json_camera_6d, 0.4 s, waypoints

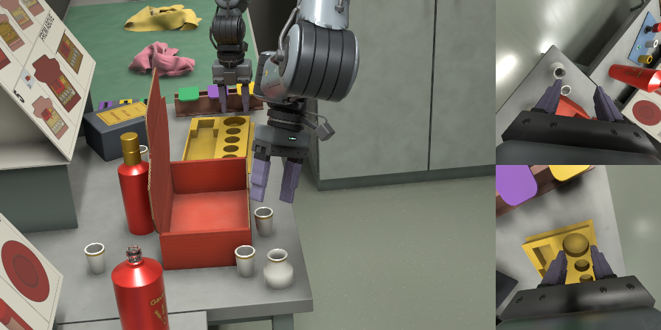R -33 -151 2123, 7 87 48, 99 0 -14, 45. L 44 54 1487, -17 98 12, -76 -6 -65, 61. Base. Camera 954, -7 -88 -48
{"right": {"position": [-0.033, -0.151, 2.123], "rotation": [0.126, -0.484, 0.866, 0.990, 0.003, -0.142], "gripper": 0.045}, "left": {"position": [0.044, 0.054, 1.487], "rotation": [0.627, 0.198, -0.753, -0.760, -0.056, -0.648], "gripper": 0.061}, "base": [0.000, 0.000, 0.000]}

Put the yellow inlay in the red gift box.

{"right": {"position": [-0.032, -0.150, 2.122], "rotation": [0.126, -0.483, 0.866, 0.990, 0.004, -0.142], "gripper": 0.045}, "left": {"position": [0.044, 0.054, 1.486], "rotation": [0.627, 0.197, -0.753, -0.760, -0.057, -0.648], "gripper": 0.061}, "base": [0.014, -0.024, 0.077]}
